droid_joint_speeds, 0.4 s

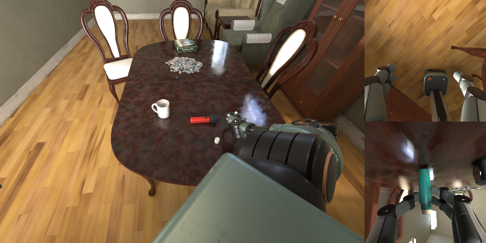R joints -32 59 77 -20 -43 26, 320 -786 63, 37 -79 -49, 91 42 0, 17, tips 0 -18 145, 12 17 146, -12 16 146. L joints 57 0 57 1 -114 90, 658 233 257, 0 -2 -100, 0 -100 2, 116, tips 0 67 146, 12 -66 147, -12 -66 147. Torso joints 751. Camera 106 -62 753, 45 -51 -73, -75 -66 0

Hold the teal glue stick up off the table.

[-0.34, 0.52, 0.58, 0.46, -0.51, 0.31, 0.98, 0.000, 0.000, 0.000, 0.000, 0.000, 0.000, 0.000, 0.000, 0.000, 0.04, 0.04, -0.08, 0.43, 0.09, 0.10, 0.29, 0.000, -0.017, 0.001, 0.000, 0.032, 0.001, 0.000, 0.032, 0.001, 0.000]
